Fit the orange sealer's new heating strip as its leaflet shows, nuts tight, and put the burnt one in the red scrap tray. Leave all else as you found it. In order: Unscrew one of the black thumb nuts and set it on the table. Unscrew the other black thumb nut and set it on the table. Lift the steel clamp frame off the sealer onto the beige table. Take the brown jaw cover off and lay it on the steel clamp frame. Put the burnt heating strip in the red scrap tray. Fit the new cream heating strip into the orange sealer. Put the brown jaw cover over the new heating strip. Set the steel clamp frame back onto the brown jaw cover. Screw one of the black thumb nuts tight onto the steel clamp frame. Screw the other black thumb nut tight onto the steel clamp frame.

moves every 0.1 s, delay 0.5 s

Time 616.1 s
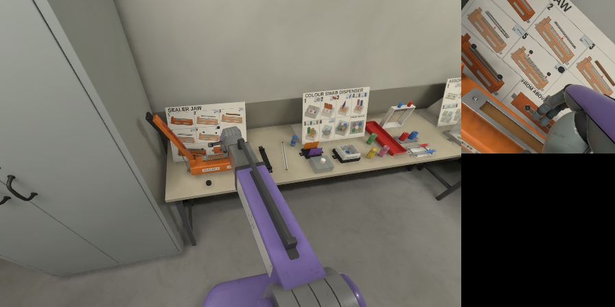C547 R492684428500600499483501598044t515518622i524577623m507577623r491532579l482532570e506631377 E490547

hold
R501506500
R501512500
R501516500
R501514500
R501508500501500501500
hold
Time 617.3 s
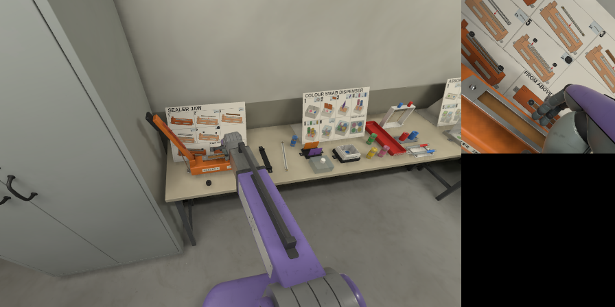C547 R493692429500600500483500599044t515518622i524577623m507577623r491532579l482532570e508638378 E490547

Rt500504500i500496500m500495500
Rt500504500i500496500m500495500
Rt500504500i500496500
Rt500504500i500496500m500495500
Rt500499500i500496500m499500500
Rt500505499i500499500m500498500
Rt501514496i499495499m500494498r500499496l501499498
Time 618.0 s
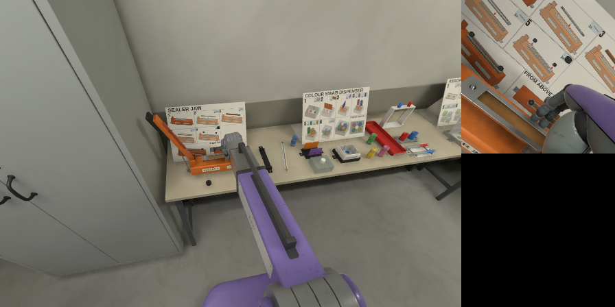C547 R493692429499600500483500599035t515523622i524572623m506572623r491532579l482532570e508638378 E490547

Rt502522493i499492498m500490496l501499496
Rt502522493i499490498m499490496r500499496
R501498499i499489498m499488496r500499496l502499496
R501496499t502521493r500499496l502500496
R500496500r500499496
R500496500m500489496r500499496l501499496
Rr500499496l500499496
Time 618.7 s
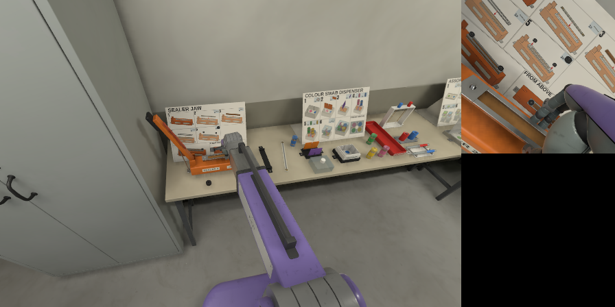C547 R493692429499600500483500599027t515526622i524568623m507568623r492531576l483531567e508638378 E490547

hold
R501499499r500499496l500500498
R501498499r500499496l500501498
R501494499
R501490499r500500496
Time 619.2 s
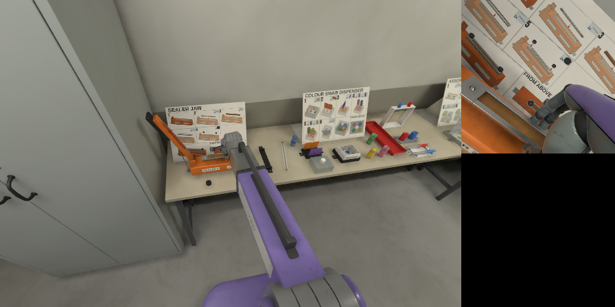C547 R493691429499600500483500599027t515526622i524568623m506568623r492529571l484531562e508637378 E490547

R501487499
R501485499
hold
R501494499
hold
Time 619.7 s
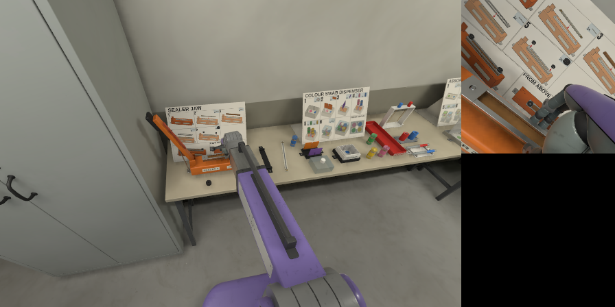C547 R493690429499600500483500599027t515526622i524568623m507568623r492528567l483531557e508637378 E490547

hold
hold
R503498489
R505497477
R508497464
R509497458
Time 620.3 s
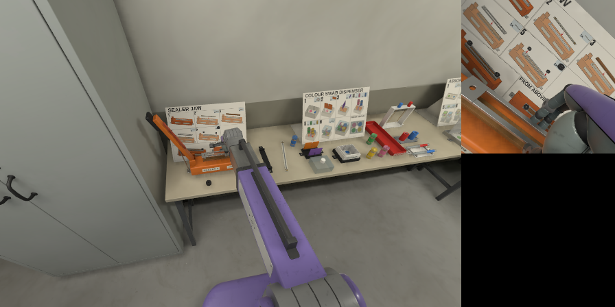C547 R493686429499600500483500599027t515526622i524568623m507568623r492528565l483531557e508633378 E490547

R509499455
R508503459499500501500
R507514468
R505525479
R503537489
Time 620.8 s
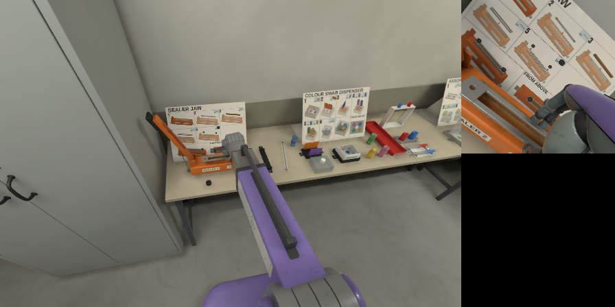C547 R495686420499600500483499599027t515526622i524568623m507568623r492528565l483531557e509632371 E490547

R501541496
R501537499
R501528500
R501519500
R500514500
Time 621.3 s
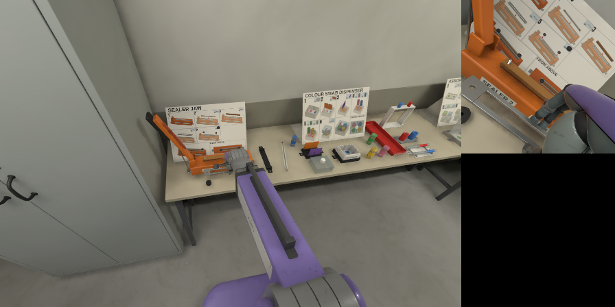C547 R497693404499600500483500599027t515526622i524568623m507568623r492528565l483531557e513636354 E490547

hold
R501502499
hold
hold
hold
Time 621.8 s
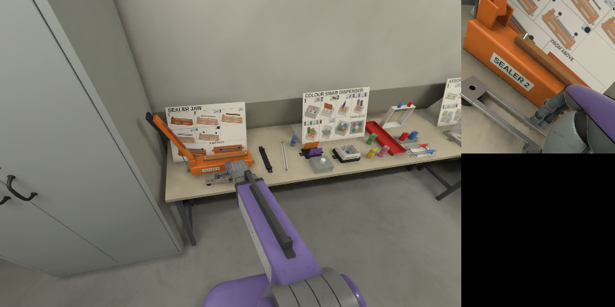C547 R497708404499600500483500599027t515526622i524568623m507568623r492528565l483531557e513649354 E490547

R500500500t501511497i499495499m500494498
Rt499500500i500499500m500501500r500500499
Rt500499500i500501500r500500499
Ri500501500m500501500r499500500
R501499500t500500499i500501500m500501500r499500500
R501498500t500499500i500501500m500501500r500500499
R501497500t500496500i500504500m500504500r500500499
R501494499t500496500
R501485499t500497500i500504500r500500502l500500502
R501473500t500499500r500501506l500500506
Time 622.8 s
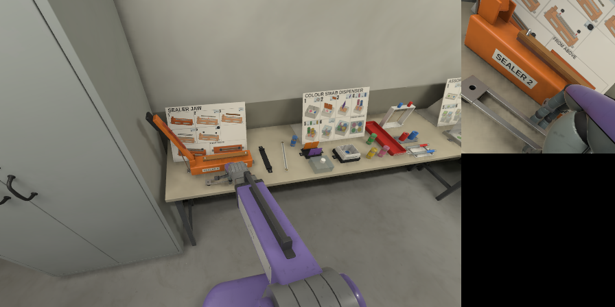C547 R497710404499600500483500599031t515524622i524569623m507570623r492528566l483531557e513651354 E490547

R501458500t500501500i500501500l500499507
R500449501l499501507
R499450508r500501503l500500504
R497459517r500501503
R495475533r500501503l500501502
